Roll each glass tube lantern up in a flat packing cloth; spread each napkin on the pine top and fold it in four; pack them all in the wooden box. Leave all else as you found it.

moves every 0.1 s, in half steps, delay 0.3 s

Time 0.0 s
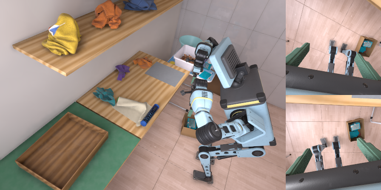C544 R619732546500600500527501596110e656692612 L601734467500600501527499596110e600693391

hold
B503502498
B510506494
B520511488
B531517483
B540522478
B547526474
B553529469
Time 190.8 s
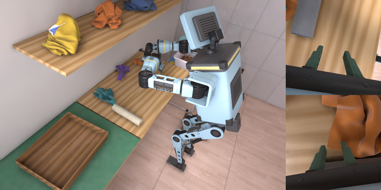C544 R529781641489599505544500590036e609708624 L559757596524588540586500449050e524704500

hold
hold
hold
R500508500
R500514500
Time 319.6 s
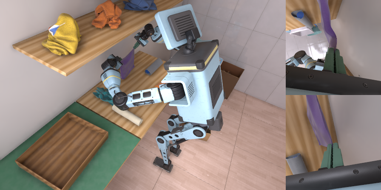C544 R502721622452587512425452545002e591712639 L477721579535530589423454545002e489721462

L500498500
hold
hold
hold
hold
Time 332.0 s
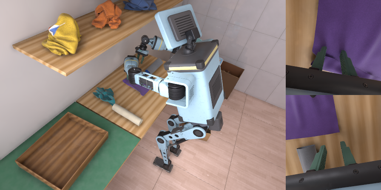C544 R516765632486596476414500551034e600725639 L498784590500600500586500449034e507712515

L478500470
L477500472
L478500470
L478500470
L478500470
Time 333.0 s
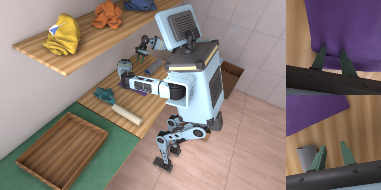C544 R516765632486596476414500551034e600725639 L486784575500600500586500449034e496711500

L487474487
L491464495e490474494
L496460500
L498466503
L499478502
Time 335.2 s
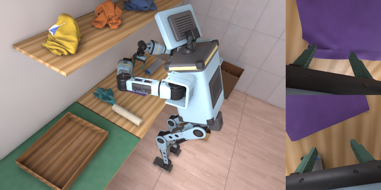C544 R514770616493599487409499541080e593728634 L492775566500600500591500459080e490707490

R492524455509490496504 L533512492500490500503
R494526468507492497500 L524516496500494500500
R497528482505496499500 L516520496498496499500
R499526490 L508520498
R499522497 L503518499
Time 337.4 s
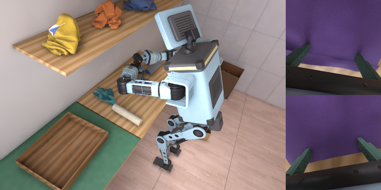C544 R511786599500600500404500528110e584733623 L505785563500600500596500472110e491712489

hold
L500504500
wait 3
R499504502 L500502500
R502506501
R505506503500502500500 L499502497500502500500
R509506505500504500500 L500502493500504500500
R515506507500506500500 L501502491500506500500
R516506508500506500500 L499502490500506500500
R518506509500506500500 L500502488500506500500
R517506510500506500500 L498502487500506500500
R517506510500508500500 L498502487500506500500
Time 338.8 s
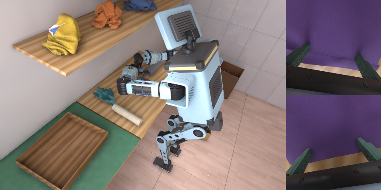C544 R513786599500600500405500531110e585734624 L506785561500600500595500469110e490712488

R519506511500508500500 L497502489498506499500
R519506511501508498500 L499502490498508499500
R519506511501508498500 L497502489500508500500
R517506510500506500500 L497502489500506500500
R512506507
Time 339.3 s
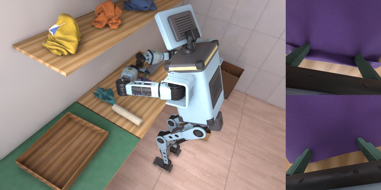C544 R517786601500600500407500538110e590735627 L505785558500600500593500462110e489712485

R507506504501502498500
hold
hold
hold
hold
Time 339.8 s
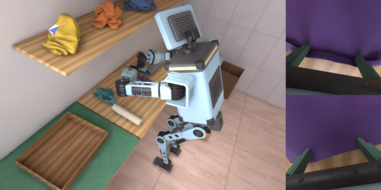C544 R519786602500600500408500540110e592736628 L505785557500600501591500460110e489712483

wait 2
R504506505 L498502499
R506508506500502500500 L498502496498502499500
R510508506500504500500 L497502493498504499500
R512508507501506498500 L495502490500504500500
R514508508501506498500 L494502487500504500500
R518508509501506498500 L494500487498504499500
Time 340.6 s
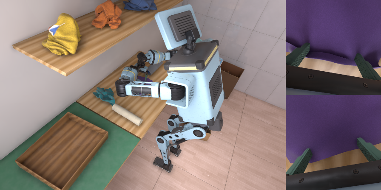C544 R520786602500600500409500541110e593736628 L505785556500600500591500458110e489712483

R520508510500506500500 L493500489498506499500
R518508509500508500500 L490502489500506500500
R517510510501508498500 L491502488500506500500
R517510510501506498500 L490502485500506500500e496490491
R515508509501504498500 L489502484
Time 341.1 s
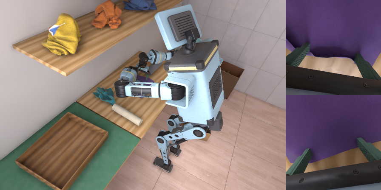C544 R523786604499600499411500546110e596736629 L503785553500600500589500454110e488711480

R514510508501504498500 L489500484498502499500
L489496484498502499500
L489492484
L493482489
L495474492
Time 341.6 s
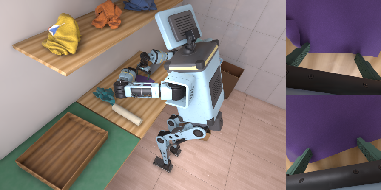C544 R526786605500600500413500549110e599736631 L501785549500600500587500450110e487709477

L496474495
L498482499
L498490499
hold
hold
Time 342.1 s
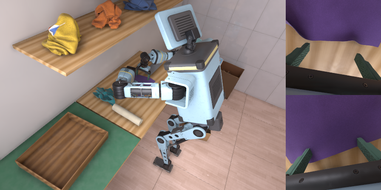C544 R526786605500600500413500550110e599736631 L499779547500600500587500450110e485707473

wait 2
R503504502
R503500502500500500497
R502490501 L499500502
R496478500500500500490 L498500503500500500490
R485470502500498500492 L492496509500498500500
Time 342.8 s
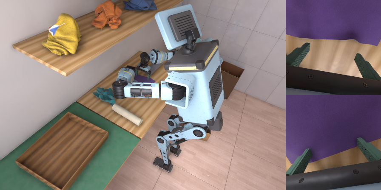C544 R526786605500600500413500550110e599736631 L499779546500600500587500450110e485706472

R476468504499496497481 L485492514500496500470
R466470510499494497500 L477488523498494499500
R457472514498492499465 L470486531499492497473
R451476515498492499500 L464486537499490497500
R449480516499492497479 L461486537498490499480
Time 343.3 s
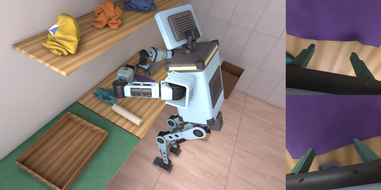C544 R523779606501600500412501548086e596734631 L496778549500600500588500452080e485706474

R449488516501492498500 L460490539500494500500
R449494516500494500492 L461496537500496500492
R449500516 L461502537e512496542
R449506516500500500495 L464504537500498500495e513496545
R455508513 L468506534
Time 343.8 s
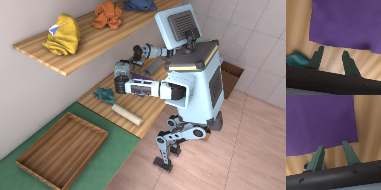C544 R510774610503600499409503541038e585728627 L486774559502600499591498458039e487705482

R463508511 L472506527
R473504510 L480504518
R483502506 L488502512
R491500504 L496502507
R497500501502500501497 L498500503500500500497
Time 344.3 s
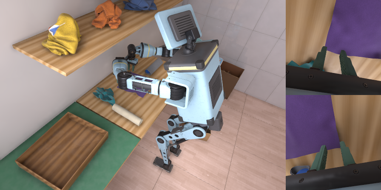C544 R498776614503600498409503541032e574723620 L478775568503600499591497460032e491705493

R500502500502500501497
hold
R500500500
hold
hold
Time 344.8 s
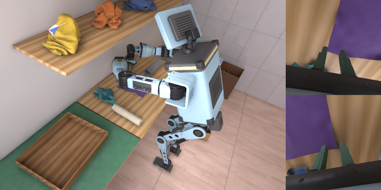C544 R496776615502600499409502541029e572722619 L477775569503600499591497460029e492706496

R501502498 L500504500
R503506499 L500508500
R503514502 L501512498
R503518502 L501516498
R504522500 L500520500
R505524499 L502522501
R507524500 L502522501
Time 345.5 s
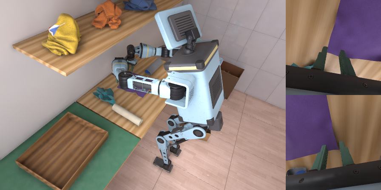C544 R497778615502600499409502541029e573723619 L477778569502600499591497460029e492707496

R506520501 L500520500
R503514502 L500514500
R502510501 L501508498
hold
hold
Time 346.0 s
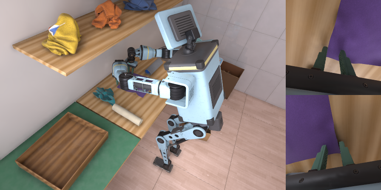C544 R498783615502600499409502541029e574725619 L477783569503600499591497460029e493709497

hold
R500506500 L500508500
R500514500 L500514500
hold
hold
hold
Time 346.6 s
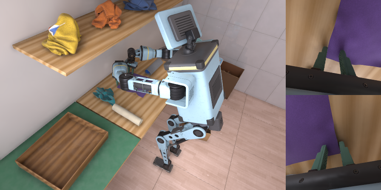C544 R498785615502600499409502541029e574726618 L477784569502600499591497460029e493710497

hold
R501502498498500499493 L501504498500500500493
R504502498498500499490 L504504498500500500490
R507502497 L507504497
R507502497500500500492 L507504497498500499493
R505502499 L507504497
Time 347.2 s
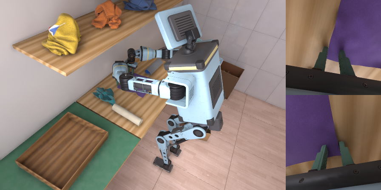C544 R498786615503600499409503541028e574726618 L477785569502600499591498460022e494711497

R507502500500500500496 L507504497500500500497
R507502500 L507504497
R507504497500500500495 L507504497500500500495
R505504496 L507504497498500499495
R504502498 L505502496
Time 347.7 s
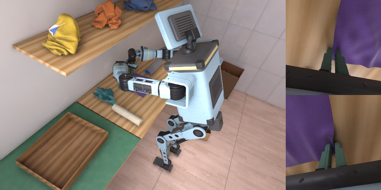C544 R500786614503600499409503541009e575727619 L478785568502600499592498460009e493711496

hold
hold
R502502501 L501504498
hold
hold
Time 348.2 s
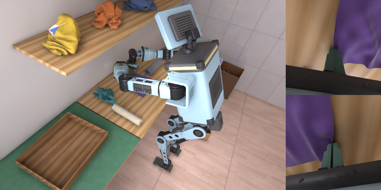C544 R501786613502600499409503540002e577728620 L480785568502600499592498460000e493711495

hold
L501500498
L501496498502500501500
L500492500501500503500
L500490500501500503510
L504492500
L507496497500500500516
L507498497e496492495
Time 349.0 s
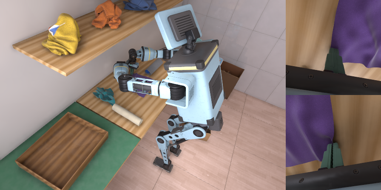C544 R501786613503600499409503541002e577728620 L480784568501600500592499460000e492710494

L508500495500500500509e496492495
L509500496
L508500498500500500503
L507504497
L504504498
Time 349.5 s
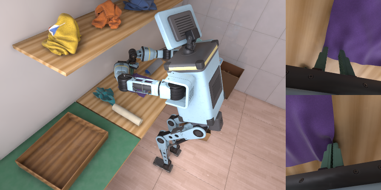C544 R501786613503600499409503541002e577728620 L482783567501600500592499460029e491709492

L501506498
hold
hold
hold
L500506500
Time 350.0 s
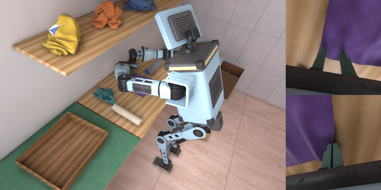C544 R501786613503600499409503541002e577728620 L483784566501600500592499460032e491709492

L500512500
hold
hold
hold
L500502500500504500500
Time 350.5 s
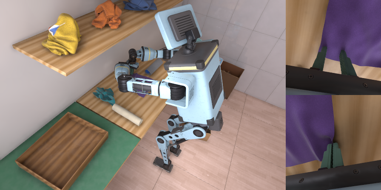C544 R501786613502600499409503541002e577728620 L483785566501600500592499460032e491710492

L500498500500506500500
L496494502500506500500
L492492505500506500500
L488494509
L486498512498502499500
L487502511
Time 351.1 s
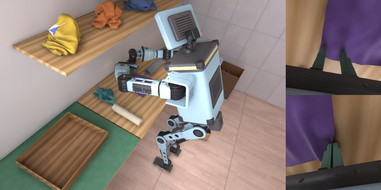C544 R501786613503600499409503541002e577728620 L482784566500600500590500456032e491710492

L491504507
L493506503
L499508502
L500508500
L500506500
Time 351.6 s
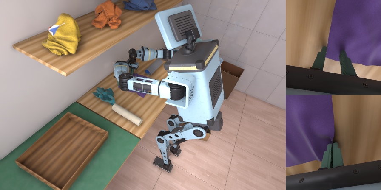C544 R501786613503600499409503541002e577728620 L479784569501600499589499455032e493710495

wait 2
L503504499500500500494
L504504498500500500490
L507504497
L507504497500500500493
L507504497
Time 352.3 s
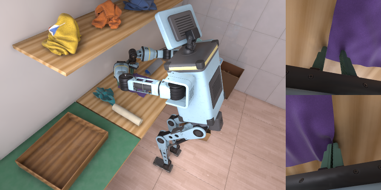C544 R501786613502600499409503541002e577728620 L479785569500600500589500455032e493710496

L505504496
L505504496
hold
hold
hold
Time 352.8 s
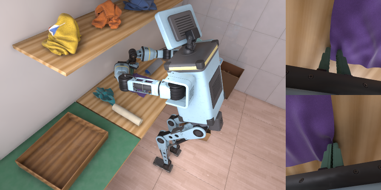C544 R501786613503600499409503541002e577728620 L481785568500600500589500455015e492710494

L501504498499500495500
L501502498496500491500
L501502498494500487503
L501500498490500485505
L503498499492500486500
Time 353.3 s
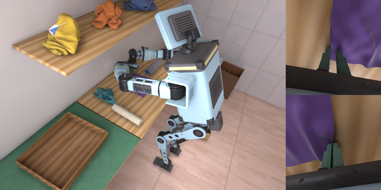C544 R501786613502600499409503541002e577728620 L481785568502600500589498455015e493711494

L504498498496500488509
L507498497497500493500
L508500495498500499509
L509500496
L508500495500500500507
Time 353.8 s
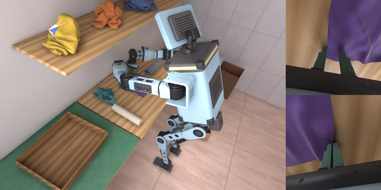C544 R501786613503600499409503541002e577728620 L482784568514599494588485455029e495712499

L508500495
L507502497501500503500
L504504498503500507500
L503506499505500510500e490492485
L500506500504500512500
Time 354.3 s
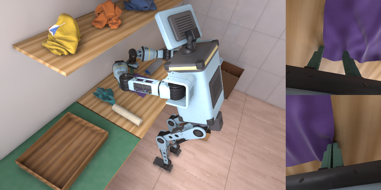C544 R501786613503600499409503541002e577728620 L484784567513599494588485455045e494712497

L500506500504500512500
L501506498507500509500
L500506500505500508500
L500506500
hold
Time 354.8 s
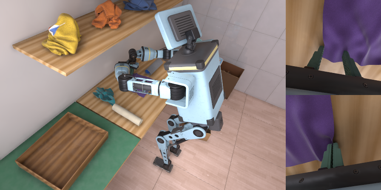C544 R501786613502600499409503541002e577728620 L484785566503600498589496455045e492710494

hold
L503504499499500497496
L504504498499500497490
L505504496500500500496
L505504496500500500497
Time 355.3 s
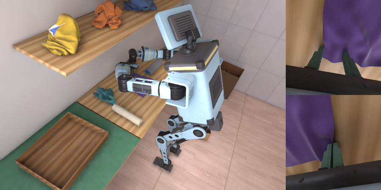C544 R501786613502600499409503541002e577728620 L484785566500600500589500455044e491710492

L504504498
L505504499498500499495
L507504497
L507504497498500499496
hold
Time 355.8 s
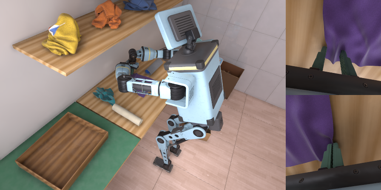C544 R501786613503600499409503541002e577728620 L485785566501600500589500455029e491710491

L505504499
hold
hold
hold
hold
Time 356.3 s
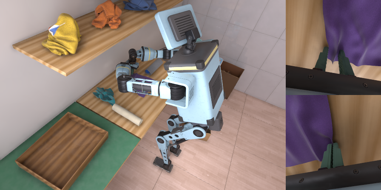C544 R501786613503600499409503541002e577728620 L487785565501600500589499455025e491710491

L504504498500500500495
L505504496500500500490
L505504496
L507504497499502497495
L507504497
L507504497500500500494
L507504497500500500494
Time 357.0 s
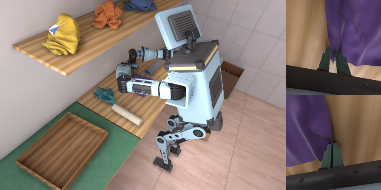C544 R501786613503600499409503541002e577728620 L487785565500600500589500455015e491710490

L505504496
hold
hold
hold
hold
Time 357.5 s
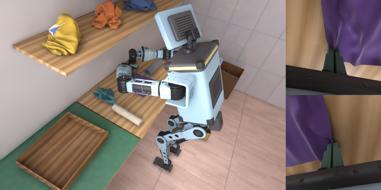C544 R501786613502600499409503541002e577728620 L489785564501600500589499454003e490710489

hold
L500502500498498499500
R500498500501500503500 L500500500500496500500
R500494500 L497496501500494500500
R500490500501500503500 L493492503499494502500
R497490501501500503500 L492490505499494502500
R497492501 L490492505
R497494501 L488492504
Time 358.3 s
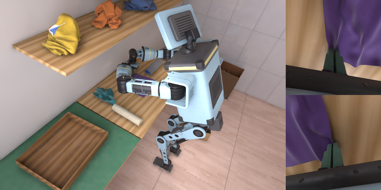C544 R501785613501600499409502541002e577728621 L489785564501600500590499457002e490710489

R497494501 L485494505
R497494501 L485494505
R497494501 L487496506
R497494501 L487496506502500501500
R497496501 L490496505
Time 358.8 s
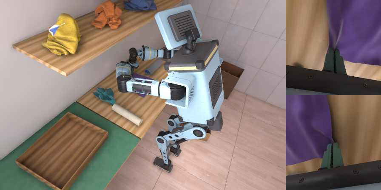C544 R501783614500600500409500541002e577727621 L485782565500600500591500459002e491709491

L491496504
R500498500 L493498503
hold
hold
hold
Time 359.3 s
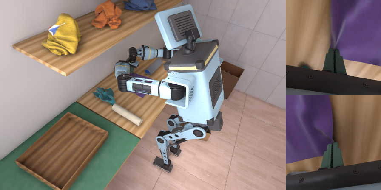C544 R500782614500600500409500540002e577727621 L483781567500600500591500459002e491709492

R496500500502500501500 L497500501
R492500502502502504500 L492500502502500501500
R487502502502502504500 L484500504502502504500
R484502504501502505500 L476502504503504507500
R479502504503504507500 L474502505503504507500
R479502504505504508500 L474502505503504507500e500492504
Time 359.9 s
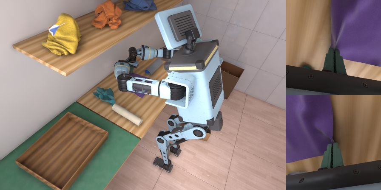C544 R499782614499600500409499541002e577726621 L482781567499600501591501459002e491708492

R480502502503504507500 L473502507503504507500
R479502504503504507500 L471502506502504508500
R479502504503504507500 L474502505502504508500
R481500505505504508500 L475502506505504508500
R485500502503502507500 L479500504504502505500
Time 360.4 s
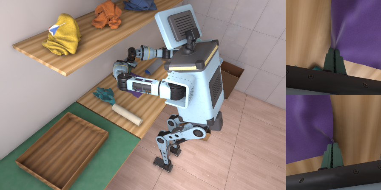C544 R494782615494600503410493544002e575726619 L474781569493600504589507456002e491707493

R490500501501502505500 L485500502502502504500
R496498500 L495498501
R504496498500500500500 L504496498
R514488492499500497500 L513490494498500499500
R524480487 L519482488
